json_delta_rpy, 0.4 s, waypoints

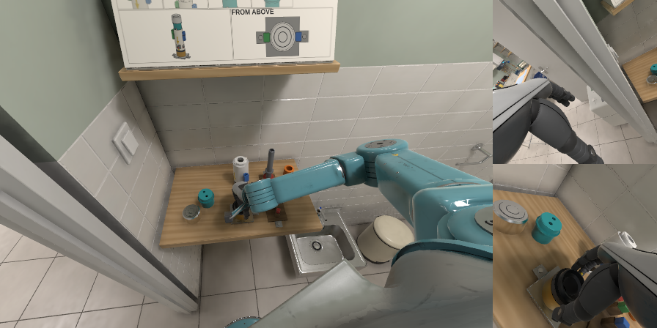R 438 -188 51, 0 -1 -100, 99 -12 0, 68, tips 15 5 125, 22 88 125, 5 88 125. L 284 293 508, 0 0 -100, -100 0 0, 96, tips 15 12 123, 21 -106 124, 4 -106 125. Base. Head -28 45. Camera 126 -39 604, 62 -33 -71, -47 -88 0

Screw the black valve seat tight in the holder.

{"right": {"position": {"x": -0.7, "y": -0.6, "z": -0.2}, "rotation": {"roll": 0.6, "pitch": 0.4, "yaw": 44.6}, "grip": 0.72, "thumb": {"thumb_x": 0.1, "thumb_y": -0.9, "thumb_z": 0.0}, "index": {"index_x": 0.0, "index_y": 0.4, "index_z": 0.0}, "middle": {"middle_x": 0.0, "middle_y": 0.4, "middle_z": 0.0}}, "left": {"position": {"x": 0.1, "y": 0.0, "z": 0.0}}, "base": {"forward": -0.2, "left": 0.1, "turn_left": 0.0}, "head": {"pan": 0.1, "tilt": -0.1}}
